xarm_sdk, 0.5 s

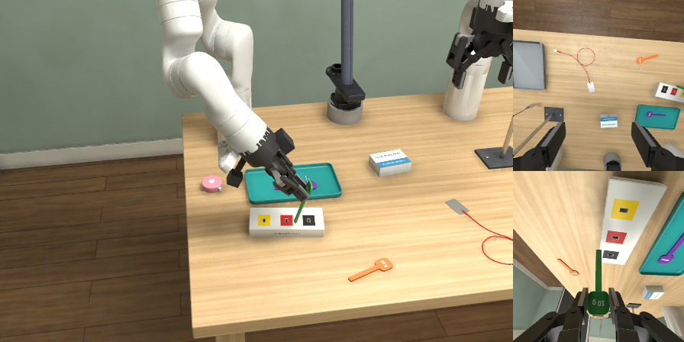R 447 -269 137, 14 60 -79, -99 13 -7, 29. L 452 79 335, 0 0 -100, 0 -100 0, 85. Camera 1242 -513 799, -78 16 -60, 21 98 -1
right.set_servo_cartesian([447.4, -269.4, 137.1, -174.7, 37.4, -94.3])
right.set_gripper_position(287)
left.set_servo_cartesian([452.3, 78.8, 334.8, 179.9, 0.0, 0.0])
left.set_gripper_position(850)

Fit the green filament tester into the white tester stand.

right.set_servo_cartesian([427.7, -259.4, 125.9, -179.7, 54.6, -102.6])
right.set_gripper_position(0)
left.set_servo_cartesian([452.3, 78.8, 334.9, 180.0, 0.0, 0.0])
